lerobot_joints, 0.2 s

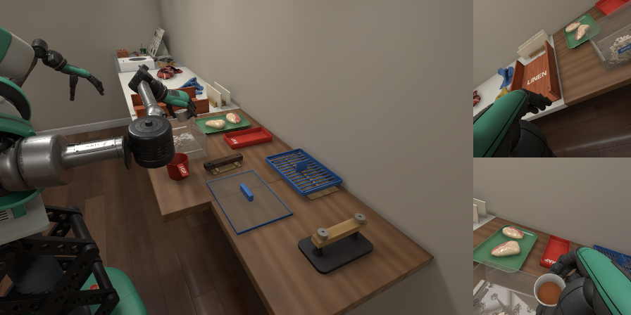R joints 97 26 -81 101 -136 83 -79, 585 16 174, 26 30 -92, 92 -36 14, 39, tips 15 16 124, 21 70 125, 3 70 125, -12 63 122, -28 90 109. L joints -12 62 59 135 79 -101 20, 345 392 202, 0 0 -100, -100 0 0, 96, tips 15 12 123, 21 -106 124, 4 -106 125, -13 -107 122, -28 -104 102. Torso joints 241. Base. Camera 132 -839 560, 55 64 -53, 76 -65 0
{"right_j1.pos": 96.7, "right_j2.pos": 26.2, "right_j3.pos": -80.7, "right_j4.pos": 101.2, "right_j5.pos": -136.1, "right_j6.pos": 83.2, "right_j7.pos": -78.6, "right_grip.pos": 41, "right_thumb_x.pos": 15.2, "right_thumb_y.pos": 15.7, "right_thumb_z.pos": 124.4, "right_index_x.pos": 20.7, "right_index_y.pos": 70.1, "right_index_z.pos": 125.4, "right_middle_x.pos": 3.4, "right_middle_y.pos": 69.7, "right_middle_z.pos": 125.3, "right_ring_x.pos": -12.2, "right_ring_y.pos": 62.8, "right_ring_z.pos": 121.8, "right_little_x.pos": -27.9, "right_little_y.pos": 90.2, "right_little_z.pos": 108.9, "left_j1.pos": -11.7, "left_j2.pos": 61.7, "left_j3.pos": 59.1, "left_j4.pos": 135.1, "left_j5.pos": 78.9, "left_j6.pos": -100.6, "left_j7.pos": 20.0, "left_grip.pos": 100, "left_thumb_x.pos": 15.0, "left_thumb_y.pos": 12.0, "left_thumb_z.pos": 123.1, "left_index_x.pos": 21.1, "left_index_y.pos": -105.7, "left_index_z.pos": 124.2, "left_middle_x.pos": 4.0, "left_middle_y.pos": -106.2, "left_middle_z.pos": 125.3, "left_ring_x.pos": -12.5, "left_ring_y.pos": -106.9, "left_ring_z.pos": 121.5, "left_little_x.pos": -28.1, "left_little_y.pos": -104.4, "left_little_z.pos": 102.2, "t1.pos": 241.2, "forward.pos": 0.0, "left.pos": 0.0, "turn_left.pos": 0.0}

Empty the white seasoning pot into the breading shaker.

{"right_j1.pos": 98.2, "right_j2.pos": 24.8, "right_j3.pos": -82.1, "right_j4.pos": 100.1, "right_j5.pos": -136.2, "right_j6.pos": 84.3, "right_j7.pos": -81.7, "right_grip.pos": 25, "right_thumb_x.pos": 16.1, "right_thumb_y.pos": 29.7, "right_thumb_z.pos": 122.4, "right_index_x.pos": 21.2, "right_index_y.pos": 61.8, "right_index_z.pos": 123.6, "right_middle_x.pos": 3.8, "right_middle_y.pos": 64.2, "right_middle_z.pos": 123.5, "right_ring_x.pos": -12.2, "right_ring_y.pos": 62.7, "right_ring_z.pos": 121.8, "right_little_x.pos": -27.8, "right_little_y.pos": 90.4, "right_little_z.pos": 109.0, "left_j1.pos": -11.8, "left_j2.pos": 61.7, "left_j3.pos": 59.2, "left_j4.pos": 135.1, "left_j5.pos": 78.9, "left_j6.pos": -100.6, "left_j7.pos": 20.0, "left_grip.pos": 100, "left_thumb_x.pos": 15.0, "left_thumb_y.pos": 12.0, "left_thumb_z.pos": 123.1, "left_index_x.pos": 21.1, "left_index_y.pos": -105.7, "left_index_z.pos": 124.2, "left_middle_x.pos": 4.0, "left_middle_y.pos": -106.2, "left_middle_z.pos": 125.3, "left_ring_x.pos": -12.5, "left_ring_y.pos": -106.9, "left_ring_z.pos": 121.5, "left_little_x.pos": -28.1, "left_little_y.pos": -104.4, "left_little_z.pos": 102.2, "t1.pos": 241.3, "forward.pos": 0.0, "left.pos": 0.2, "turn_left.pos": 0.0}
